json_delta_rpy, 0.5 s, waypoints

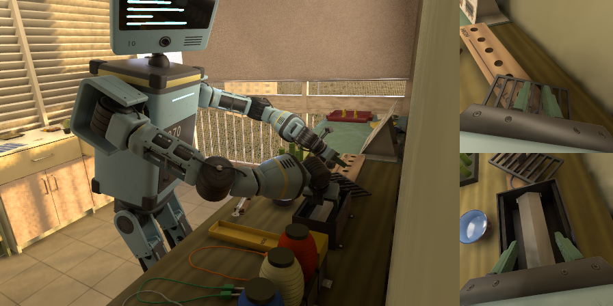R 593 42 87, 13 57 -81, 97 -23 0, 73. L 657 325 135, 68 38 -63, 48 -88 0, 26. Base. Camera 591 -940 609, -30 90 -32, 95 30 -6

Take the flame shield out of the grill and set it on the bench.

{"right": {"position": {"x": -0.4, "y": -0.1, "z": -9.9}, "rotation": {"roll": 0.0, "pitch": -0.1, "yaw": 0.0}}, "left": {"position": {"x": 0.0, "y": -0.1, "z": 0.0}}, "base": {"forward": -0.2, "left": 0.2, "turn_left": 0.0}}
